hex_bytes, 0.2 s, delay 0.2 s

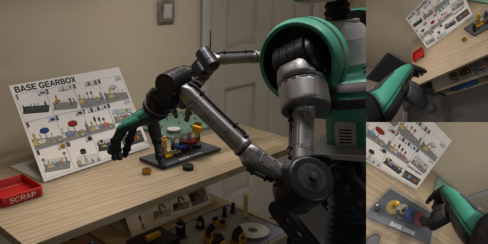R -7 443 1596, 0 100 -1, -66 0 75, 22, tips 15 21 124, 15 73 125, 6 43 74, -10 40 66, -21 39 60. L -94 405 1099, 0 100 0, 80 0 -59, 96, tips 15 12 123, 21 -106 124, 4 -106 125, -13 -107 122, -28 -104 102. Base. Camera 580, 0 28 96, 100 0 0

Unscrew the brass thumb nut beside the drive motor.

62B8CB8407FE80590FC46800800800800800800800800800800800800800800800800800800800800800000800800800800800800800800800800800800800800800800800800
